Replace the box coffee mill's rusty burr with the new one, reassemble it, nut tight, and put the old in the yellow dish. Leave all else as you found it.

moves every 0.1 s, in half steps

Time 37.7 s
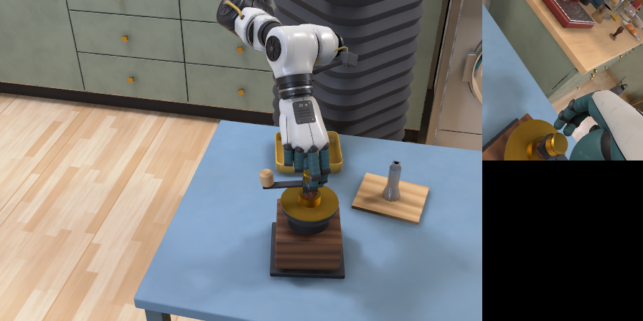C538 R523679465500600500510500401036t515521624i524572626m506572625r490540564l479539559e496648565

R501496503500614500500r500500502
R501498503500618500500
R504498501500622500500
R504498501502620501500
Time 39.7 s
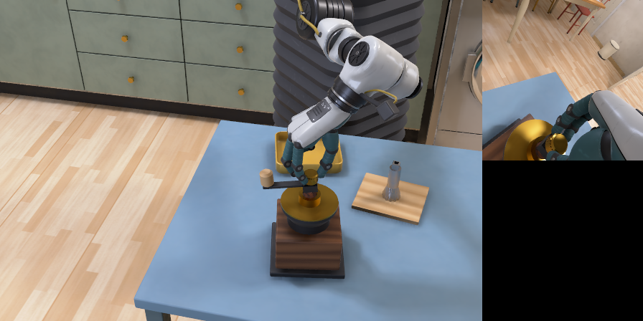C538 R523679465500600500406500466018t516529624i524563626m506563625r490540559l479540554e536644551

R501496503498398499500t499509497i499492497m500496498r500501497l500501498
R501496503500388500500t499511497i498491497m500495498l500501498
R500494504500382500500t499513496
R500494504500380500500t499515496i498490497m500494498r500501499l500501499
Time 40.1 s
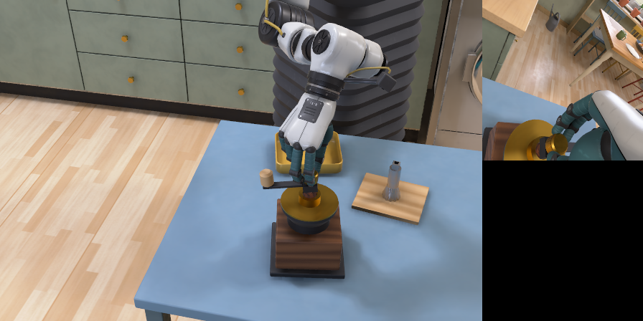C538 R523679465499600500455500410019t516529624i524563626m506563625r490541557l478541552e517654562

R500494504500378500500l500501499
R501494503500378500500r500501499
R501494503501388498500m500493497r499501499
R501494503499402497500
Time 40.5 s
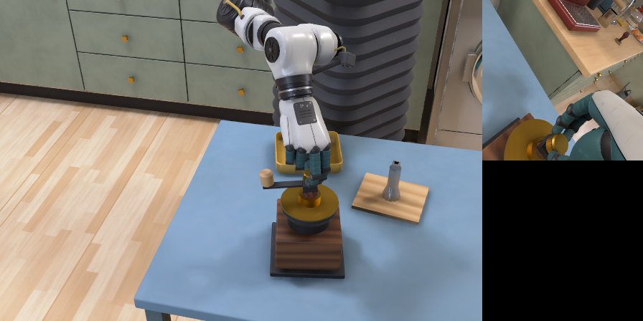C538 R523679465499600500533500406018t515530624i524562626m506563625r490542556l478542551e496647564

R501494503499410497500
R499494502501410498500
R499494502503410499500
R499494502500412500500
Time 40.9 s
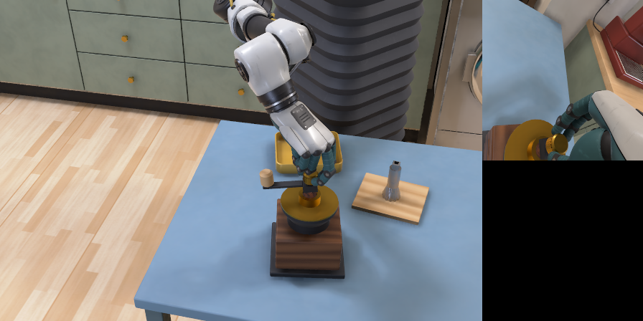C538 R523679465499600500581501442018t515529624i524562626m506563625r490542556l478542551e495639558

R499496502500418500500
R500494504500432500500t500508498i499495499m500497499
R500494504500450500500t499501500i500499500m500499500
R500494504500478500500t499498500i500502500m500502500
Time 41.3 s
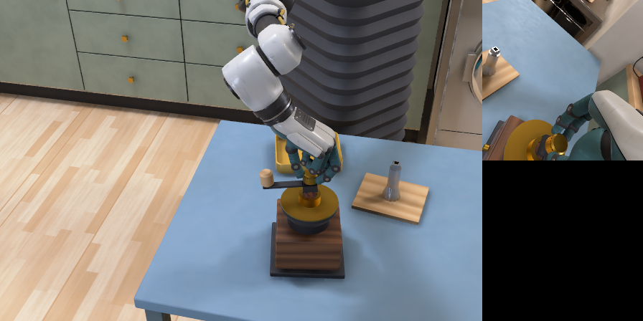C538 R523679465500600500598500480020t515528625i524563626m506563625r490542556l478542551e507631547

R500496504499514502500t499496500i500504500m500504500
R498496506499544502500t500492500i500511500m500510500r500499502l500499501
R498496506500568500500i500509499m500508500r500499504l501498503
R500496504500582500500t500497500i500505499l501498506
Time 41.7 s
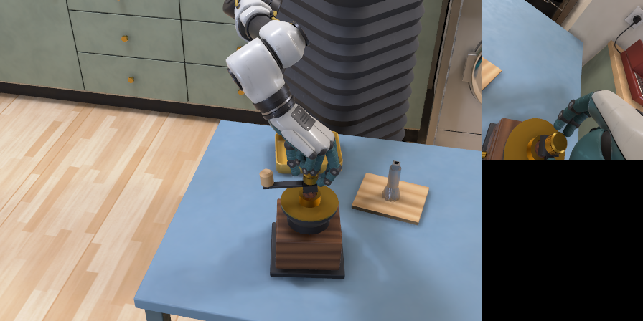C538 R522679465499600500586501450037t515521625i524573626m506572625r490541559l478540553e500636553

R504496506499588497500r500499506l500500504
R507496505499590497500l500500502
R505496504499588497500r500499505l500500502
R504496501498594499500i499499500r500500502
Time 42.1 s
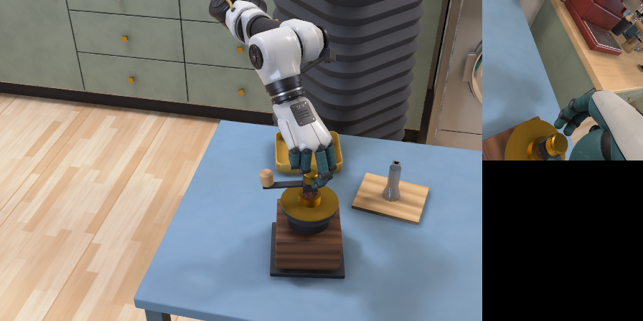C538 R523678465500600500542500409037t515521625i524573625m506573625r490540565l478540557e492643563

R502498501500600500500r500500502
R501498503500606500500l501500501
R501498503500614500500
R501498503500620500500
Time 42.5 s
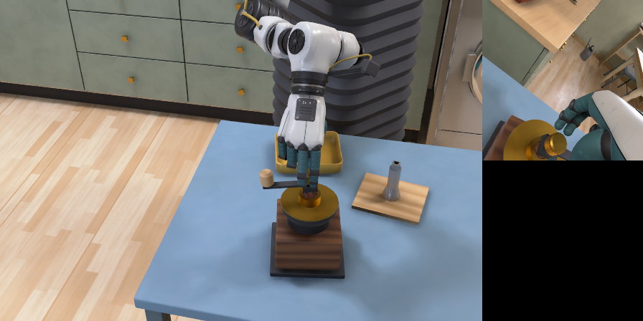C538 R523678465501600499470499405036t515521625i523572625m506573625r490540566l479540558e505653565

R504498501502622501500l500499501
R504498501502620501500
R503498503502618501500
R502496505501610503500t500506500i500496500m500495500
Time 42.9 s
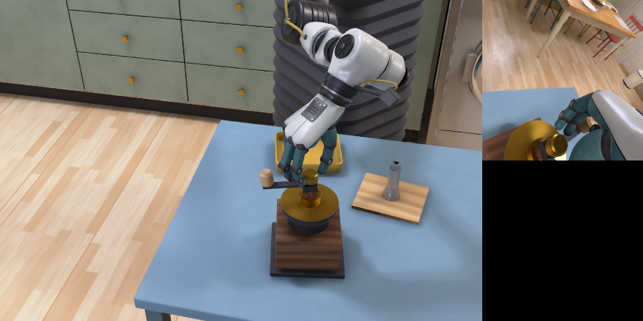C538 R523679465501600499410500456036t515521625i523572625m506572625r490540566l478539559e529650556

R502496505501596503500
R502496505502580501500t500506500i500495500m500495500
R502494505502558501500t500505500i500495500m500495500
R502494505502536501500t500505500i500495500m500495500
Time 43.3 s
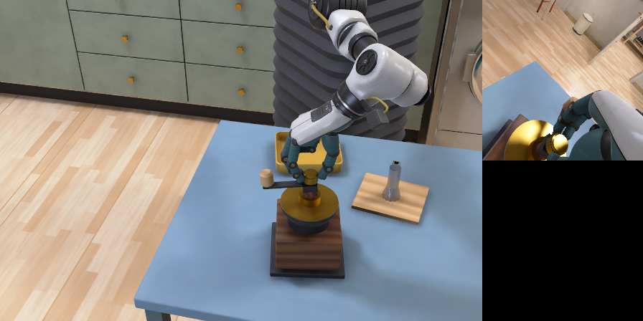C538 R523679465500600499400500504022t515528625i523565625m506565625r490540566l478539559e542636546

R500494504500518500500t500502500i500495500m500495500
R500496504i501500500m500499500
Rt501508498i500498499m500498499r500500499
Rt502515495i499495498m500495497r500500497l501501498
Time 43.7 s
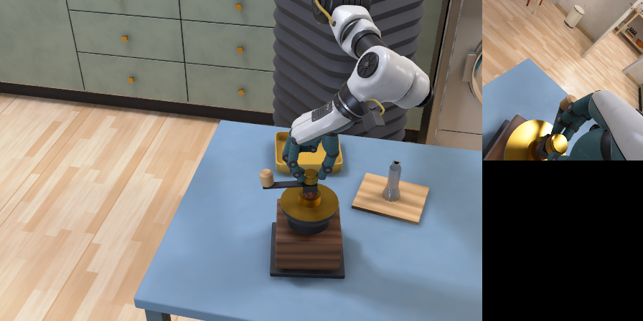C538 R523679465500600499400500509020t515529625i524564625m506564625r490540566l478539559e543632545

Rt502518495i499493498m500493497
R500494504500484500500t502516495i499493498r500500497l501501497
R499494504500460500500m500493497r500500497
R499494504500434500500i499492498l500500498
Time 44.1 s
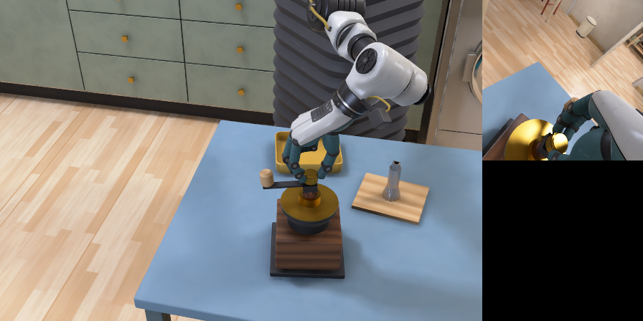C538 R523679465500600499400500492018t515531624i524564625m506563625r490540562l479540556e541637547

R499494504500418500500r500500497l500500498
R499494504500408500500
R499496502500396500500r500501497l500501498
R499494502499384502500
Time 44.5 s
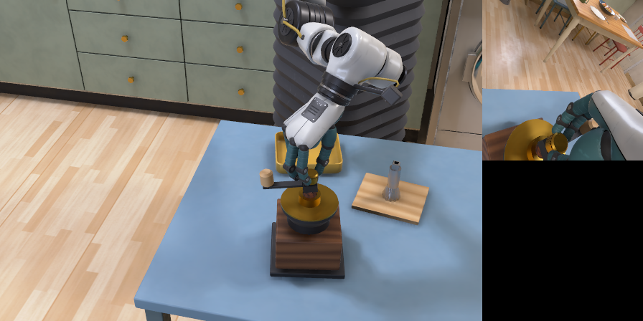C538 R523679465500600500426500433018t516530624i524563625m506563625r490540559l478541553e527651557

R499494502499380502500i498493498r500501498l500501498
R501494503500378500500
R501494503501378498500
R501494503501380498500t500516495m500494498r500501499l500501499
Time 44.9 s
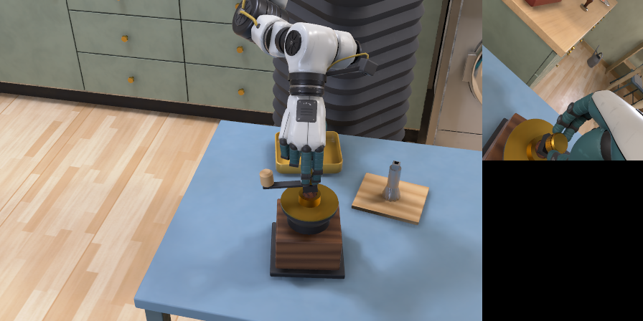C538 R523679465499600500499500400018t516531624i523564625m506563625r490541557l478541552e504652564

R501494503499390497500
R503494503499400497500
R503494503499408497500r500501499
R502494501501410498500
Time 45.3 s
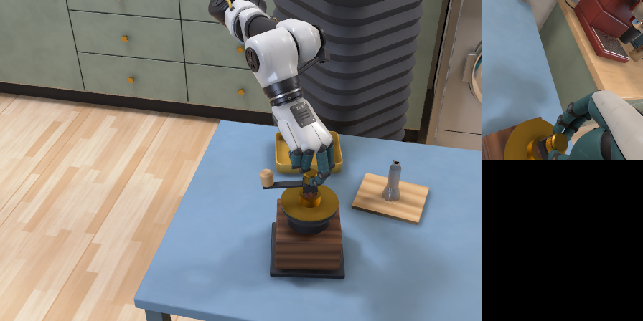C538 R523679465499600500562500422018t515531624i523564625m506564625r490542556l478542551e492642562

R502496501500412500500
R501494503500414500500
R501494503500418500500t501514496
R503496503500434500500t500507498i500496499m500497499
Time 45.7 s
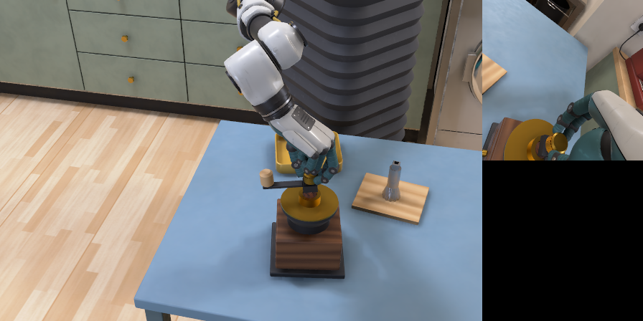C538 R523679465500600500595500468018t516531624i523564625m506563625r490542556l478542551e501635551

R503494503500452500500t500499500i500501500m500501500
R502494505500486500500t500498500i500503500m500503500
R502496505499522502500t499497500i500505500m500505500
R498496506499552502500t499494499i500507500m500508500r500499502l500499502
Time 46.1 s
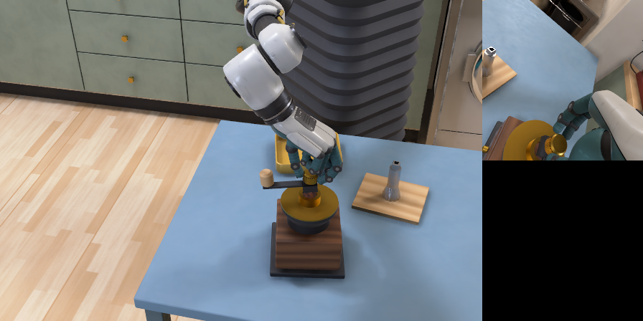C538 R523679465499600500595500470026t515526625i524568625m506567625r490542556l478542551e506632548

R498496506499570502500t499493499r500499504
R500496506500582500500t500495500r500497505l501498505
R502496505498588499500t500499500r500499506l501499503
R505496504499590497500l501498505
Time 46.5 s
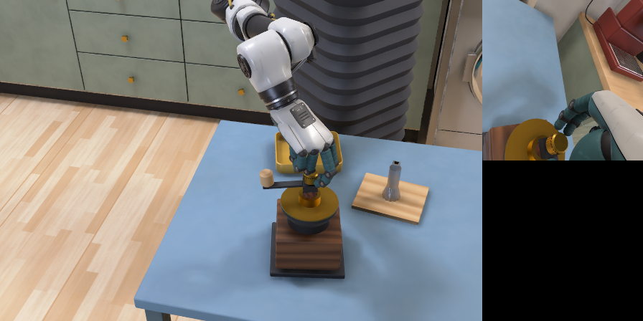C538 R523678465499600500565501424036t515521624i524572625m506572625r490540563l478540556e493640559

R504496501499590497500r500501503
R504498501498594499500r500500502
R502498501498600499500r500500502l500500501
R501498503500608500500l500500501
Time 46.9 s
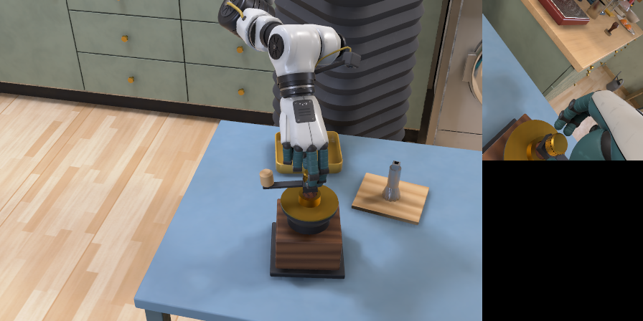C538 R523678465500600499506499400036t515521624i524572625m506572625r490540565l479539559e496648565

R501498503500616500500
R504498501500620500500
R504498501502622501500
R503498503502620501500
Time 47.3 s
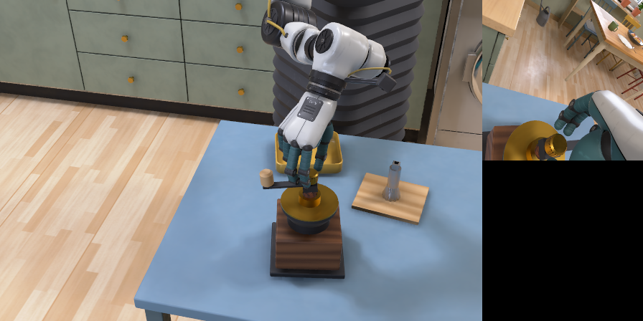C538 R523678465501600499431500428036t515521624i524572625m506572625r490540566l479539560e519654561

R503496503502616501500
R503496503501606503500t500504500i500495500m500495500
R502496505502594501500
R502496507502576501500t500504500i500495500m500495500
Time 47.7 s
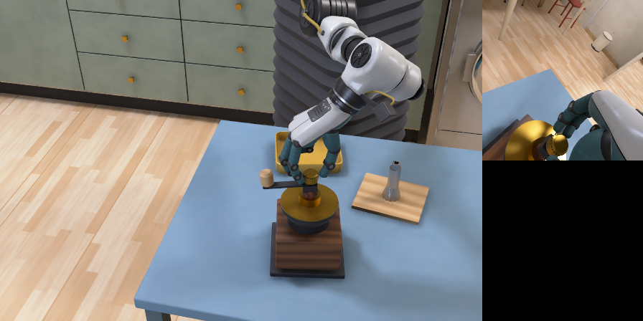C538 R523679465500600499401500489028t515525624i524568625m506568625r490540566l479539560e538642550

R502494507502554501500t500503500i500495500m500495500
R502494505502532501500t500503500i500495500m500495500
R500496504500516500500t500503500i500495500m500495500
R500496504t500503500i500500499m500501500
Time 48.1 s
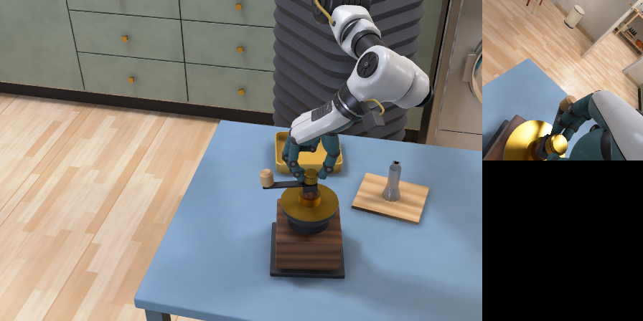C538 R523679465500600499400500509021t515527624i524563626m506564626r490540566l479539560e543632544

Rt500501500i500498500m500499500
Rt501507498i499495498m500496498r500500499l500500499
Rt501513497i499492498m500492497r500500497l501500497
Rt501514496i499491497
Rt501514496m499493497r500500497l501501497
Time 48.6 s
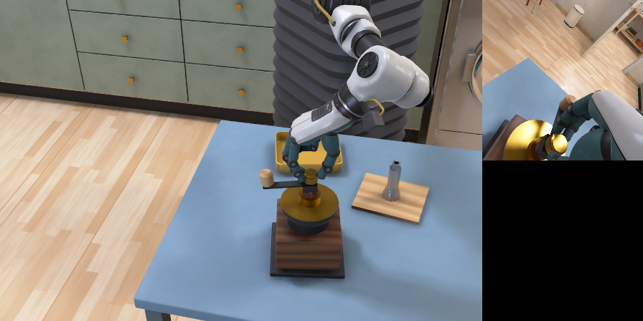C538 R523679465500600499400500509019t515529624i524563625m507563625r490540563l479539557e543632544

Ri498491498r500500497l501500497
Rl500500498
Rm500493498r500500497l500500498
hold
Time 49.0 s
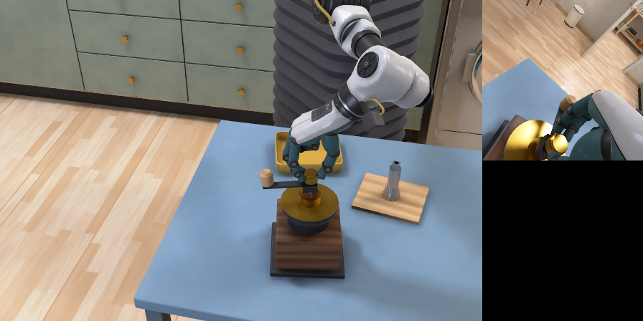C538 R523679465500600499400500509018t515529624i524563626m506562625r491540560l479539554e543632544

Rr499501497l500501498
R500496504500498500500
R500496504500480500500
R500496504500454500500r500501498l500501499
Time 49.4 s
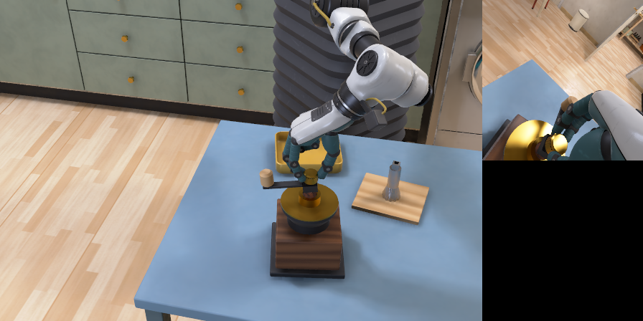C538 R523679465500600500400500501018t515529624i524563626m506562625r490541557l478540552e542634545

R500496504500430500500
R500496504500414500500
R500496504500404500500t500514496i499491497r500502499l500501499
R500496504500394500500
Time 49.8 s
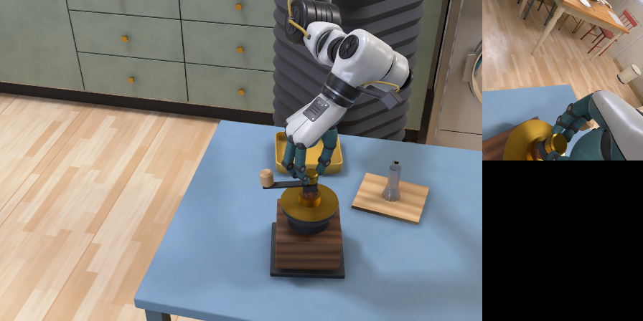C538 R523678465500600500417500444018t515529624i524563626m506562625r490543556l478542551e531649555

R500496504500386500500
R500496504500382500500
R500496504500380500500
R500496504500380500500
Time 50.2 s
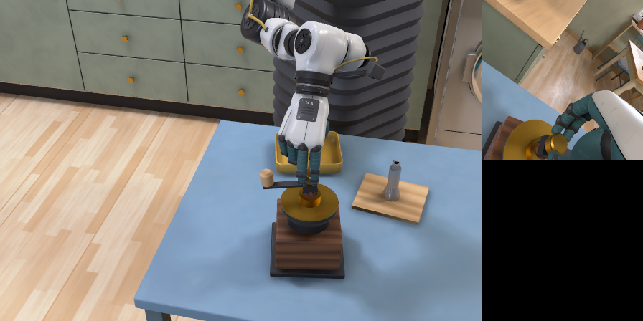C538 R523678465499600500483500401018t515530624i524563626m506562625r490543555l478542551e508653564

R500494504500388500500
R500492504501404498500
R501492503501426498500
R499490502501448498500
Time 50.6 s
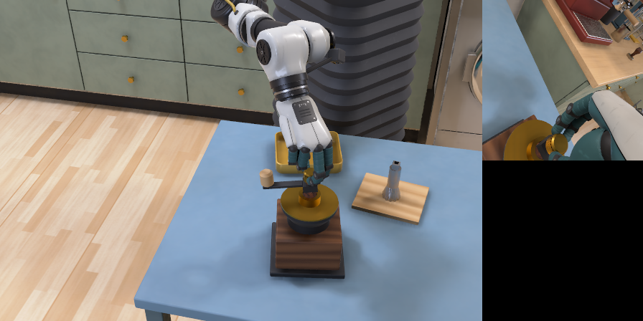C538 R523678465499600499543500410018t513530624i524562625m506563625r490543555l478542551e493645564

R499488504501468498500
R499490504
Rt503513496i498491497
hold
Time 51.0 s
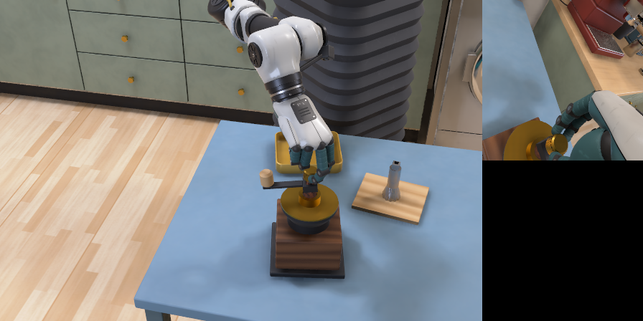C538 R523677465499600500552500414018t514530624i524562625m506563625r490543555l478542551e491642563

hold
hold
hold
R500478504
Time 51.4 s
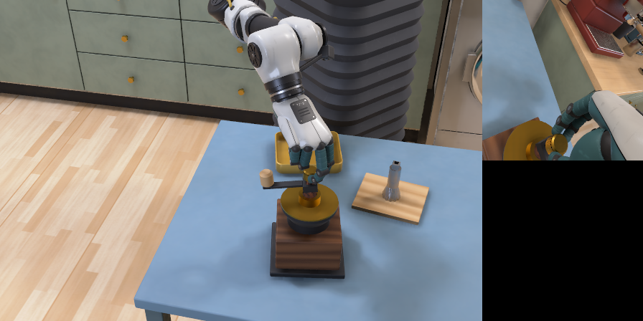C538 R523677465500600500551500414018t514529624i524562625m506562625r490543555l478542551e491642563

R502462507
R506462522498502499500
R514478542500506500500
R519510567500510500500t503514496
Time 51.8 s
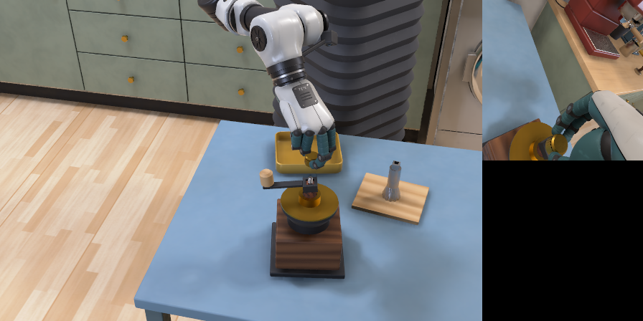C538 R524672470499600499549500413018t514529624i524562625m506562625r490543555l478542551e486640565

R524536587500514500500
R528566599501520498500
R529580597501522498500
R526596592501522498500
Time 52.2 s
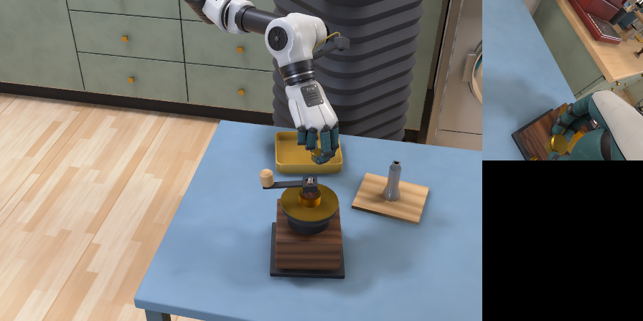C538 R529686489500600499537499407018t515529624i524562625m506562625r490543555l478542551e476642577

R526604583500522500500
R522614571500522500500
R520616559500518500500
R514608542502512501500
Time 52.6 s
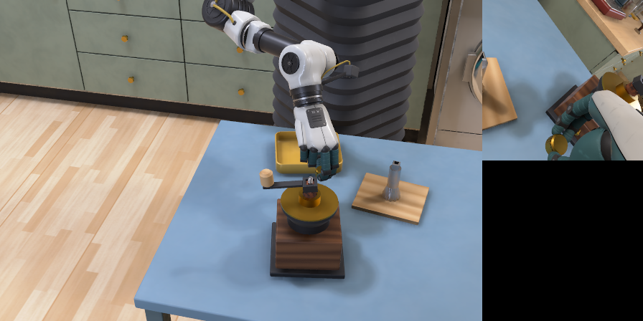C538 R533709502500600499524499403018t515529624i524562625m506562625r490543555l478542551e486660595

R509594527502508501500
R504570512
R502550505
R502528501
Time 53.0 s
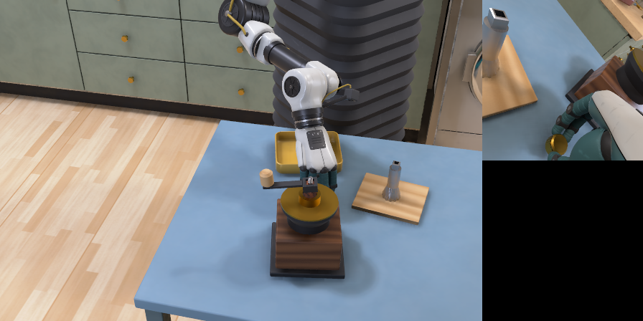C538 R534722505500600500521500402018t515529624i524562625m506562625r490543555l478542551e494667601

R502516501
R502506501
hold
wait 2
R502498501
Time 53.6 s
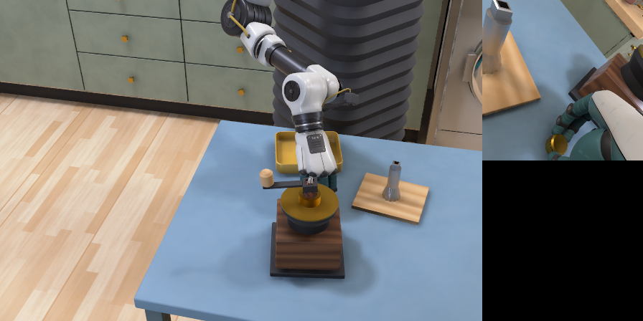C538 R534724505500600500521500402018t515529624i524562625m506562625r490543555l478542551e496668602

hold
R503500499
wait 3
Rt501507499i499496499m500497499
Rt501500500i500500501m500499500
R503500499t500498500i500502500m500502500
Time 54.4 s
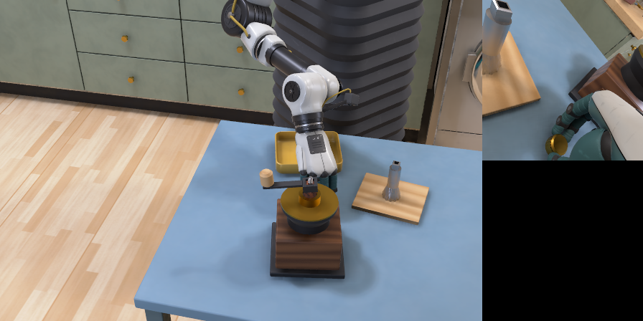C538 R534724504500600500522500402020t515528624i524562626m506562625r490543555l478542551e496668601

Rt500496500i500504500m500504500
Rt500494500i500509499m500509500r500499502l500499501
Rt500494500m500508500r500496504l501497503
Rt500498500r500499505l501497505
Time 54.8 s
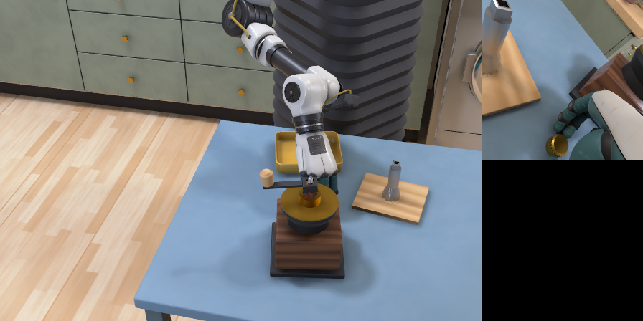C538 R534724504500600500521500402033t515522624i524570625m506570625r490542558l478541552e497668601

Ri500501500r500499503l501499506
R502484501t500498500i500503500m500504500r500501505l500500504
R502464501l500500503
R498434495499502502500
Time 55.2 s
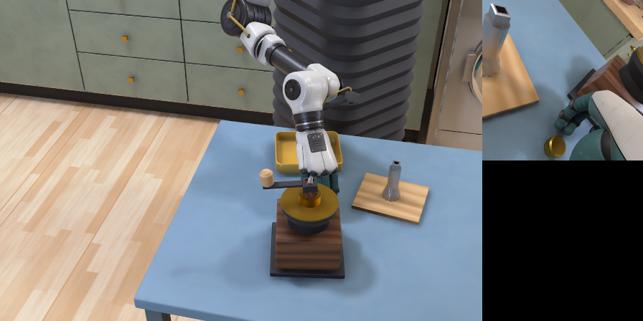C538 R534722504500600500521500402039t515520624i524574625m506574625r490541563l478539558e495667601

R495402481499504502500r500500502l501500502
R491382462500508500500
R486372443500514500500r500499501
R483374429500518500500r500499501
